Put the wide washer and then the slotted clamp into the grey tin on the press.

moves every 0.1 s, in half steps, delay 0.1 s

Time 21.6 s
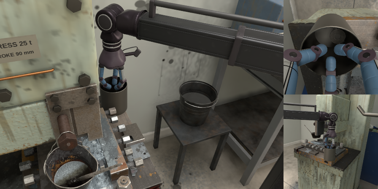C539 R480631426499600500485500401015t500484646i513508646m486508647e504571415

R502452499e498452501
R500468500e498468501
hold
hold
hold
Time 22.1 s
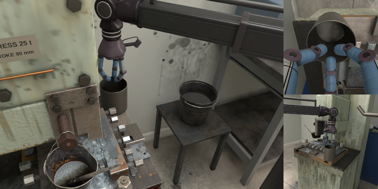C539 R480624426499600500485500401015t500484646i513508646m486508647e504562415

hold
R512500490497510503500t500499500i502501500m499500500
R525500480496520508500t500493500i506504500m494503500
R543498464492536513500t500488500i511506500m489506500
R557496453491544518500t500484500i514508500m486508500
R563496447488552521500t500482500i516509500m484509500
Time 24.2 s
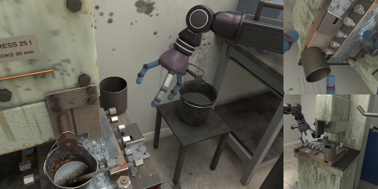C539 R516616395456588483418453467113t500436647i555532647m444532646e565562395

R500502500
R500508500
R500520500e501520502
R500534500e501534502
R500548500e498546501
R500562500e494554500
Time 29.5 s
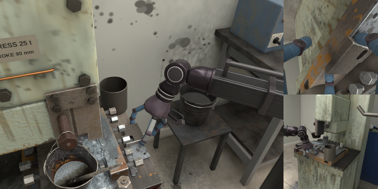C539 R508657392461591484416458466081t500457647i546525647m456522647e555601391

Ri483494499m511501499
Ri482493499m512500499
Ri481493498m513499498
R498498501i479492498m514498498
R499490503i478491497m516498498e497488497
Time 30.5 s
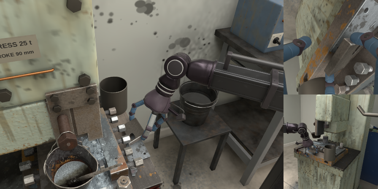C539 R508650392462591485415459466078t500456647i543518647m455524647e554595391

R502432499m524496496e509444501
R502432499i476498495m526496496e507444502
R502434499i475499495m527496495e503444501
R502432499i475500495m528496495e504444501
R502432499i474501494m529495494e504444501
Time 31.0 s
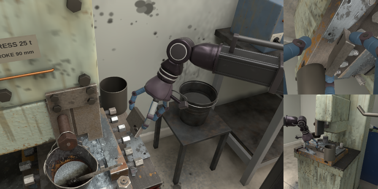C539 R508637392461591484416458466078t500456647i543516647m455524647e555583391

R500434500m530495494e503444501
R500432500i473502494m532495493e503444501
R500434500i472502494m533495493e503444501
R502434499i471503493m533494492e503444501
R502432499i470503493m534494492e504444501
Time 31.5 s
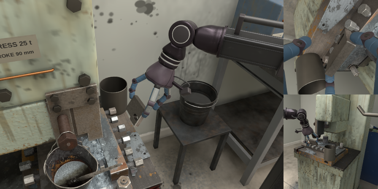C539 R508625392461591484416458466078t500456647i543518647m456523647e555570391

R502434499i469503493m535494491e504444501
R502432499i468503493m536494491e504444501
R502436499i466502492m537494490e501444502
R500444500i465502492m538494490e496444499
R500456500i464501491m539494490e496456499
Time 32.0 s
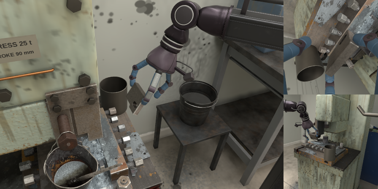C539 R508611392462591485416459466079t500456647i544524646m456523647e554555391

R500474500i463500491m540494489e498474501
Ri462498491
Ri461496490m541494488
Rm542493488
Ri460494489m543493487
Ri459494489m544493487
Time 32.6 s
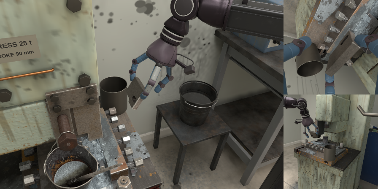C539 R508608392462591485415460466080t500456647i544526647m457522647e554552391

Ri458493488m544494486
R497498505503494501500i457492488m545494486
R493500511506484500500i456491487m545494485
R484502522515470500500i455491486m546494485
R474506531520454498500i454490486
R466506540523444499500i453490485
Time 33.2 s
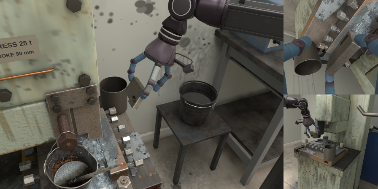C539 R507609394464592485418461458079t500456647i544526647m457522647e552552392

R465508542523440499500m547495485
R465508542523440499500
R466506540522440497500
R464506540522438497500
R465504542520438498500m547496484
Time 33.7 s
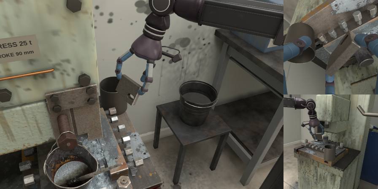C539 R499611403472595488444473421079t500456647i544525647m457522647e540552400

R465506542520436496500
R464504540518436497500m548496484
R464504540517436495500
R464502540515436495500
R465502542515436495500m547496484
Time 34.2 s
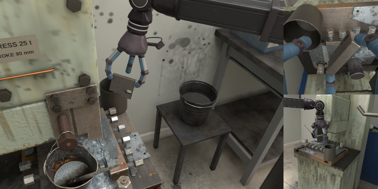C539 R491612412480597490487488402080t500456647i545525647m458524647e527552407

R465502542513436496500
R464502540511436496500
R464504540511436495500i452491485m547495484
R464502540511436495500
R465502542510436493500
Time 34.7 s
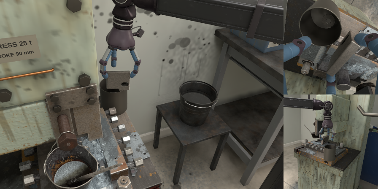C539 R484613421488599493534497406080t500456647i545525647m458525647e514552414

R468500539508440493500
R473500534505448494500
R481500525503460497500m547494484
R486500517503470497500i451492485
R491498511501482497500
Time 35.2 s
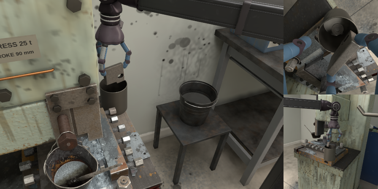C539 R477613429495600495570500429080t500456647i545525647m458525647e503552421

hold
hold
R502498499500500500500
hold
Rm547493484
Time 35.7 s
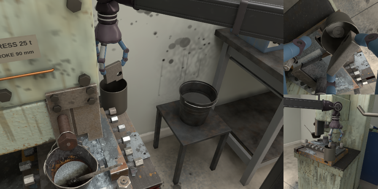C539 R476613430496600495576500434080t500456647i545525647m458525647e501552422

hold
hold
hold
Ri451492484
hold
Rm546493484
hold
Ri451493484
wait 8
Rm546492484
hold
hold
hold
hold
hold
hold
Ri451493484
hold
hold
Rm546492485
hold
Ri451492484
hold
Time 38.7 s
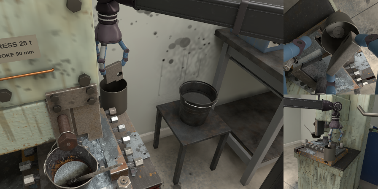C539 R476613430496600496576501434081t500456647i545526647m458525647e501552422

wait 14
Ri451491485
hold
hold
hold
R500502500m546491485
R500514500e498514501
R500532500e498532501
R502550499i452491485e498546501
R502558499e498554501
R502558499e498556501
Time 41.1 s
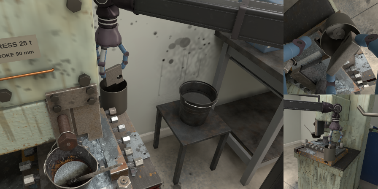C539 R476618430496600496575501434080t500456647i544526647m458525647e501556422

R502546499e498548501
R500528500e498530501
hold
hold
Ri452490485
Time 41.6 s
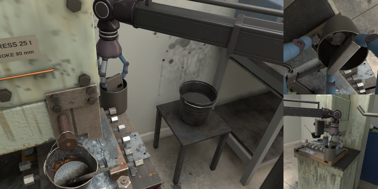C539 R476627430496600496576501434080t500456647i545526647m458525647e501565422

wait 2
Rt500493500i456494487m541494487
Rt500488500i460497490m537497490
Rt500487500i463498491m534499492
Ri464498492m533500492
Ri465498492m532500493
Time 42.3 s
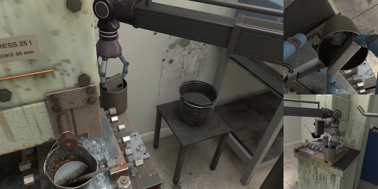C539 R476627430496600496575501434088t500446647i544527647m457526647e501565422

Ri466497493m531499493
Ri468497493m531499494
Ri469497493m530498494
Ri471497494m529498495
Ri472497494m528498495
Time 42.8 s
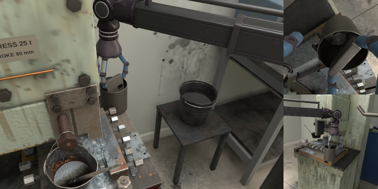C539 R476627430496600496575501434093t500442647i544529647m456529647e501565422

Ri473497495m527498495
Ri474497495m525497495
Ri475497496m524497496
Ri476497496m523497496
Ri477497496m522497496
Ri479497497m521497497
Ri480497497m520497497
Ri481497497m519497497
Ri482497497m518497497
Ri483497498m517497498
Ri484496498m516497498
Ri486496498m515496498
Ri487497498m513496499
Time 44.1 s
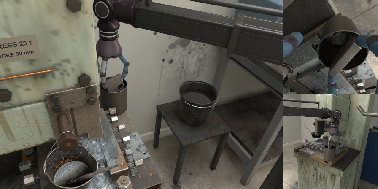C539 R476627430496600496575501434093t500442647i544529647m456529647e501565422

Ri487497498m512496499
Ri489498499m511497499
Ri490498499m510498499
Ri491498499
Ri492499499m508498499
Ri493499500m507498500
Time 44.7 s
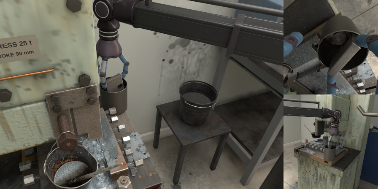C539 R476627430496600496575501434093t500442647i545528647m455528647e501565422

Ri494499500m506499500
Ri507501501m493501501
Ri511502500m490502500
Ri510502500m490502500
hold
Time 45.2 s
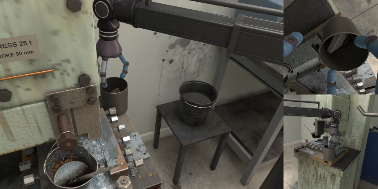C539 R476627430496600496576500434092t500442647i544528647m456527647e501565422

hold
hold
hold
Ri501500500
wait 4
R502490499e500490500
R502474499e500474500
R500454500e500458500
R500438500e500448500
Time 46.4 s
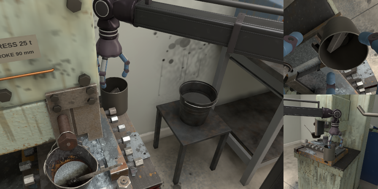C539 R476625430496600495576500434100t500442647i550529647m450529647e501564422

R500430500e501444502
R500430500e501444502
R500430500e500444500
R500432500e500444500
R500438500e499444498
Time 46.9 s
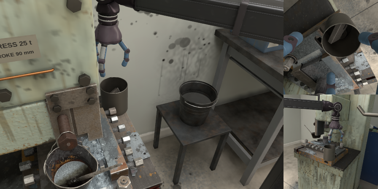C539 R476613430496600495576500434100t500442647i550529647m450529647e501552422

R500450500e497450499
R499468498e497468499
hold
hold
hold
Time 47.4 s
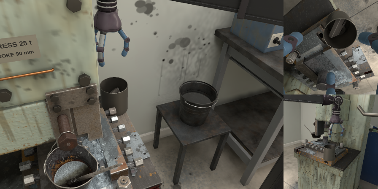C539 R476604430496600495575500434100t500442647i550529647m450529647e501543422

hold
hold
hold
hold
hold
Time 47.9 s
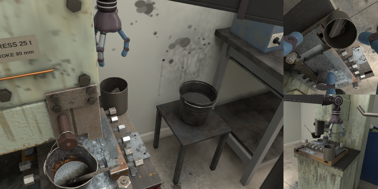C539 R476604430496600495576500434100t500442647i550529647m450529647e501543422

hold
hold
hold
hold
hold
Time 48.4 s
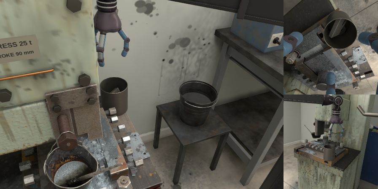C539 R476604430496600495576500434100t500442647i550529647m450529647e501543422

done
